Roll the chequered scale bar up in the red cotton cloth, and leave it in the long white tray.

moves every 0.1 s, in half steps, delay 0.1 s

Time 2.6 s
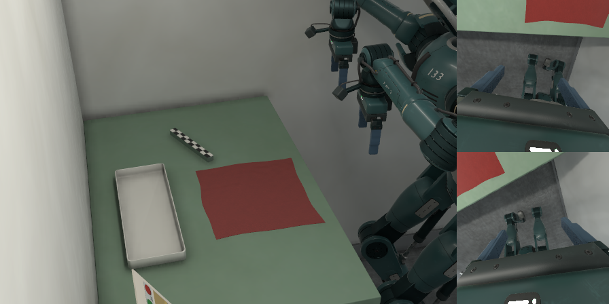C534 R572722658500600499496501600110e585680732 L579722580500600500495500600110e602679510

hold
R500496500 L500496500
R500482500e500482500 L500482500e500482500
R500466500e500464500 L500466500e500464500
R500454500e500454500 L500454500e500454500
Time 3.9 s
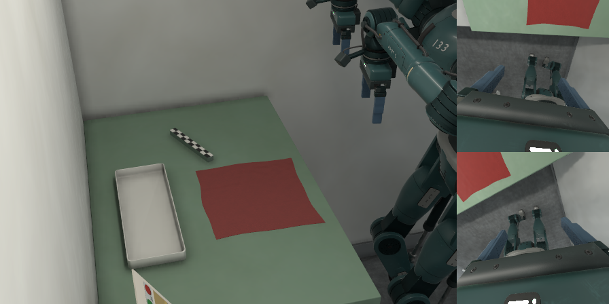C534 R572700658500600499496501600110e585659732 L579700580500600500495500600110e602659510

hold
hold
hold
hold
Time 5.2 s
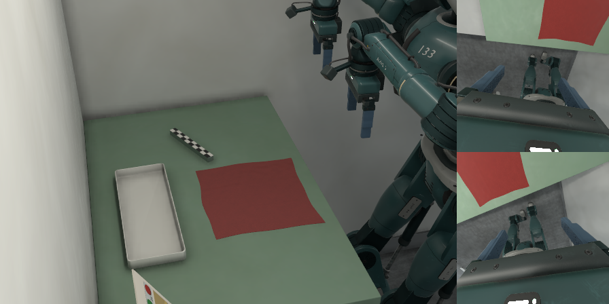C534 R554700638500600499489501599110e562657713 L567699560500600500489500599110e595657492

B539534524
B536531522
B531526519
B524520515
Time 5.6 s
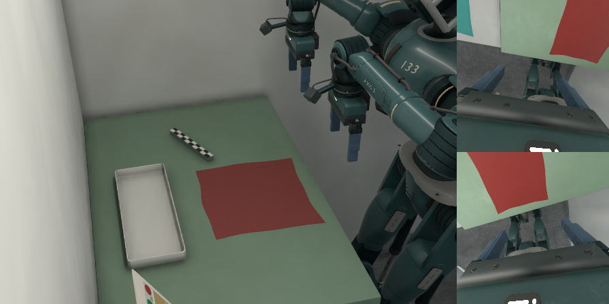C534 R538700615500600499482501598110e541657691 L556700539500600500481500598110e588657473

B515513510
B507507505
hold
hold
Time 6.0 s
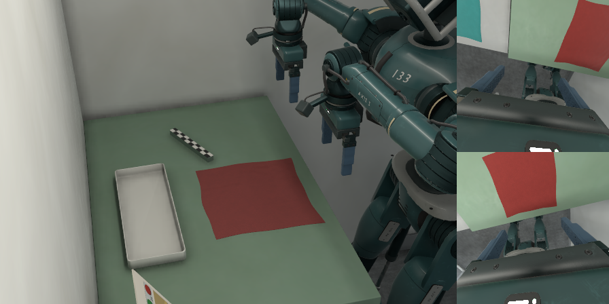C534 R531700605500600499479501598110e531657680 L551700529500600500478500598110e586657464

hold
hold
hold
hold
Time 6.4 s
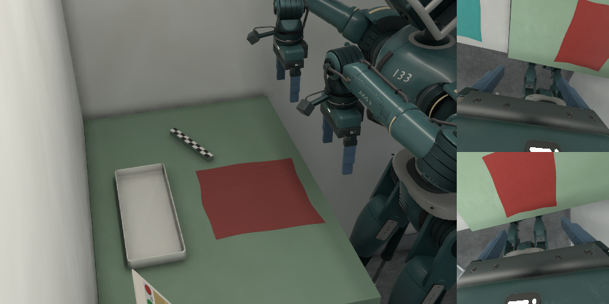C534 R531700605500600499479501598110e532657680 L552699529500600500478500598110e586657464

hold
R471528522500514500494 L472530501500522500490
R443556544500528500487 L446562503500544500481
R428570556501534498500 L433578505500554500500
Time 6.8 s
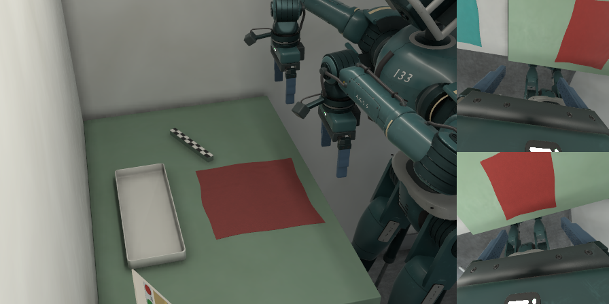C534 R528703608500600499486501599104e532658682 L548703529500600500489500599102e585658464

R429568554500532500491 L433576505500554500484
R431566553502532501500 L434576501500554500500
R431566553502534501494 L434576501501554503489e463534517
R429566554499534502500 L434576503501554503500e465532518
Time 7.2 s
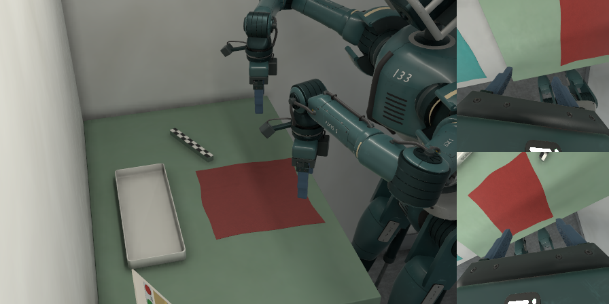C534 R512718620500600499510500599086e535668690 L534720530501600500528500596077e576667467

R431566553499534502493 L434574503499554502489e464534519
R431566553502534501500 L434576503499554502500e463536523
R431568553502532501494 L434576503499554502489
R429566554500532500500 L434576503501554503500
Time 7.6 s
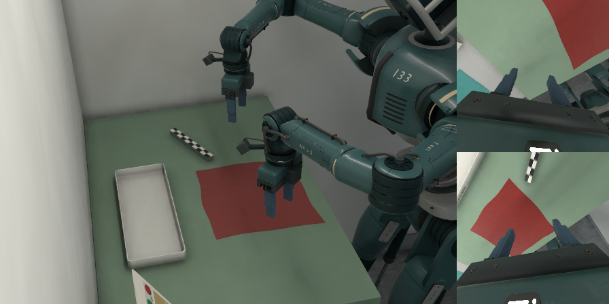C534 R497732631500600500534500594073e537675694 L521736530500600500562500578057e568674471

R431566553499534502494e498518499 L434576503501554503489
R431566553501534503500 L434574503499554502500
R430564552501532503493 L434574503499554502489
R430566552500532500500 L431574504501554503500e464536545
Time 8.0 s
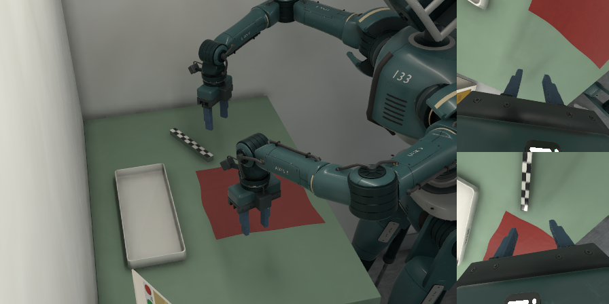C534 R482746642500600500556500583061e536680694 L507752530500600500588500548038e560683478

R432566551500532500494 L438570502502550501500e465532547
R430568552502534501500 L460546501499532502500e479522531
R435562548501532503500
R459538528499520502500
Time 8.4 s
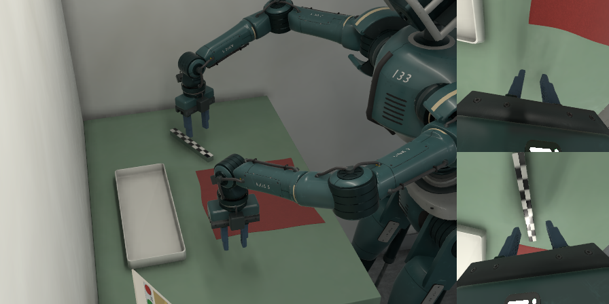C534 R467760653501600500575499567052e532685689 L496764531500600500598500521032e553689486

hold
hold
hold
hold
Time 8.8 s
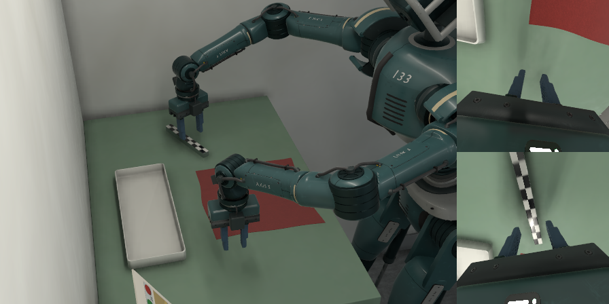C534 R464763656500600500578500562052e530688686 L497763531500600500598500521032e553690486

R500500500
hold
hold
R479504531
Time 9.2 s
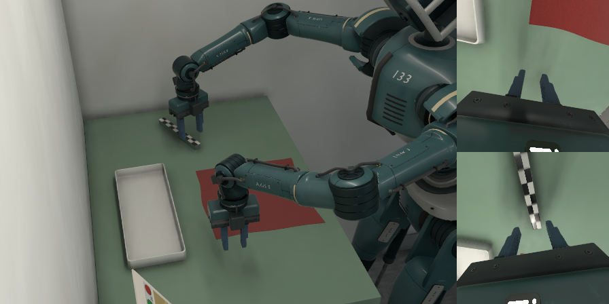C534 R464763656500600500578500562052e530688686 L496763531500600500598500521032e554689486

R461510559
R459520564500502500500
R469530549
R483540526
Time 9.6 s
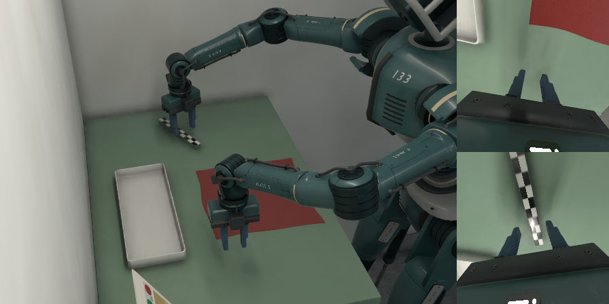C534 R457766666500600499579500562052e528691683 L496763531500600500598500521032e554689486

R494548511
R499534502
hold
R500500500
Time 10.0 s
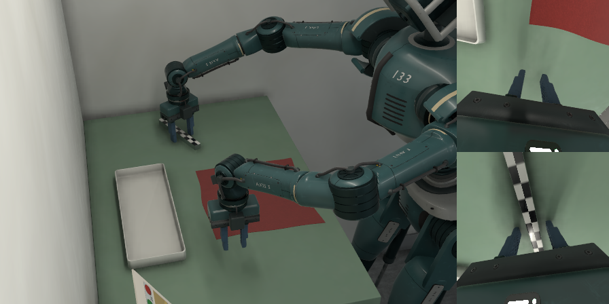C534 R456774669500600500579500562052e526696679 L496763531500600500598500521032e554689486

R500500500500500500460
R500500500500500500460
R500500500500500500460
R500500500500500500460
